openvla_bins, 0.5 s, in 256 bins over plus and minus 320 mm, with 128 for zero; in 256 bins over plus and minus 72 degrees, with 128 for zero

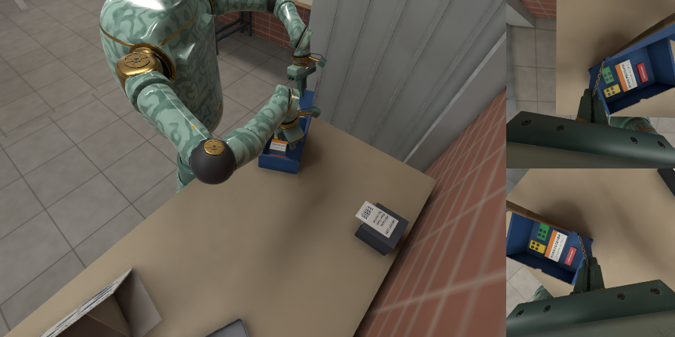R 133 -81 845, 23 48 85, 36 76 -53, 2. L 200 -309 1007, 15 72 68, -77 52 -38, 2. Base. Camera 836, -2 -58 -81

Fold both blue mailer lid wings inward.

128 117 136 127 167 182 0 121 137 121 129 89 73 1 128 128 128
